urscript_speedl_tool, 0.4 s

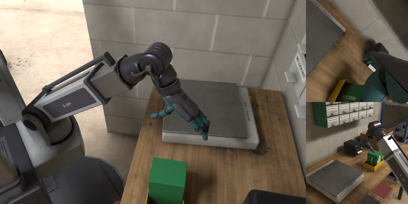R 75 595 500, -21 97 -11, 95 17 -26, 93, tips 15 -34 107, 21 127 102, 4 128 107, -13 129 103, -31 122 80. Camera 797, 0 70 71, 100 0 0

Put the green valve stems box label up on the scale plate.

speedl(in_tool([-0.098, 0.002, 0.037, -0.13, -0.65, 0.03]), a=5)
rq_move(0)
set_thumb([0.000, 0.000, 0.000])
set_index([0.000, 0.000, 0.000])
set_middle([0.000, 0.000, 0.000])
set_ring([0.000, 0.000, 0.000])
set_little([0.000, 0.000, 0.000])
